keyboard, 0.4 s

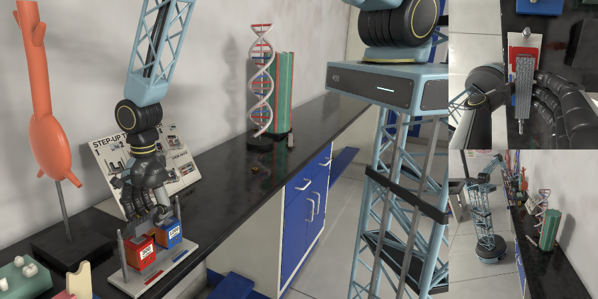R -202 440 713, 0 100 0, -82 0 57, 24, tips 0 -24 176, 30 23 178, 0 23 178, -30 23 178. Base. Camera 594, -1 34 94, 100 2 0

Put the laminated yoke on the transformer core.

> f14 w1 x15 middle 0 1 1
